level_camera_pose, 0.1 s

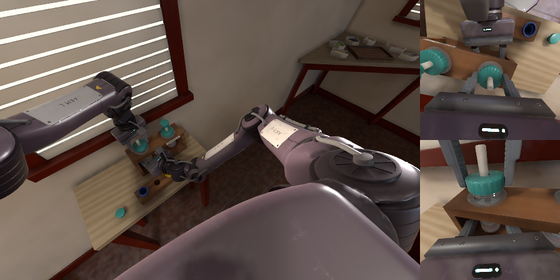R -285 635 381, -81 31 50, 53 0 85, 58. L -289 549 383, 0 100 0, -65 0 -76, 54. Base. Camera 706, 0 80 60, 100 0 0
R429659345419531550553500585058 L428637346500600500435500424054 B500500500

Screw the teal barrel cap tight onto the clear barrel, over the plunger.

L428639346500600500435500424049
